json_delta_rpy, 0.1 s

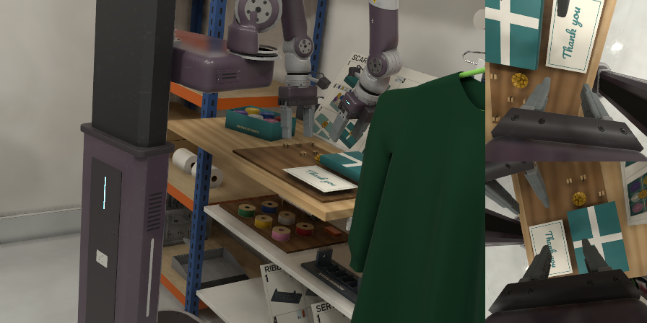R 288 -321 136, 12 43 -90, 97 -25 1, 60. L 256 -194 110, -4 -19 -98, -98 22 0, 60. Base. Camera -1110 -1280 568, 70 65 -30, 70 -71 10

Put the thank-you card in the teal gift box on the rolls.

{"right": {"position": {"x": -14.5, "y": -16.2, "z": -8.0}, "rotation": {"roll": -2.2, "pitch": 0.4, "yaw": 0.2}}, "left": {"position": {"x": 0.4, "y": 0.1, "z": -8.2}}}
